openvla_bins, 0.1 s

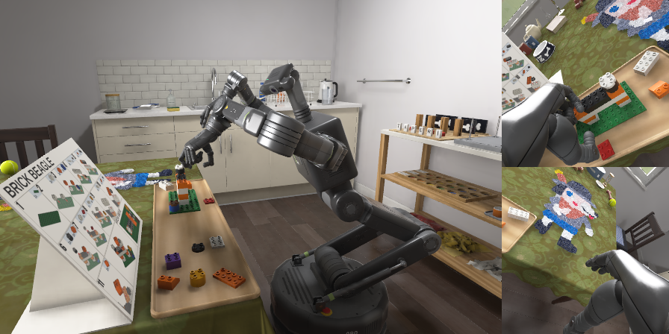R -158 -192 1431, 2 96 27, -99 5 -12, 96, tips 15 -12 123, 21 106 124, 4 106 125, -13 107 122, -28 104 102. L -178 7 1052, 2 96 27, 95 -10 29, 21, tips 17 -22 107, 17 -72 108, 6 -43 71, -10 -41 62, -21 -39 56. Base. Camera 403, -2 -96 -27

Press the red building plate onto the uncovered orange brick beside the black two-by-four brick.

128 128 128 128 128 128 255 128 128 128 128 128 128 128 128 128 128 128 128 128 128 128 135 142 127 127 126 128 55 128 128 128 128 128 128 128 128 128 128 128 128 128 129 129 128 128 128
